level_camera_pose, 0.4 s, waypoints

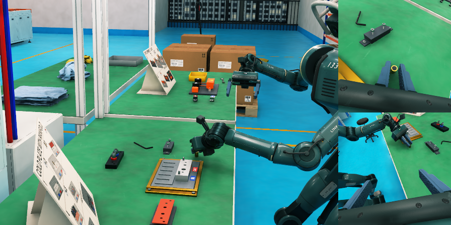R 323 434 1946, -24 57 -78, -96 0 29, 110. L 118 597 1671, -30 57 76, 93 -1 37, 20. Base. Camera 626, 0 26 97, 100 -2 0
R581609737476557422404500529110 L529649668470557576593499537020 B500500500

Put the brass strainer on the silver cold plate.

L529648668470557576593500537010
